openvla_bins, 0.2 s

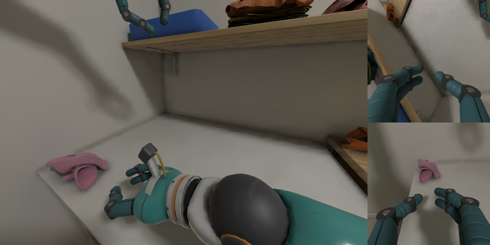R -123 131 262, -79 17 59, 50 -37 78, 22, tips 0 -20 146, 12 18 146, -12 19 147. L -66 -236 288, 51 63 59, -79 62 2, 22, tips 0 20 146, 12 -19 146, -12 -19 147. Base. Head 26 24. Camera 1074, 0 -91 -41

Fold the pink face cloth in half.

119 130 131 128 126 127 44 128 128 128 128 128 128 128 128 128 128 134 131 112 120 115 44 128 128 128 128 128 128 128 128 128 128 128 128 128 128
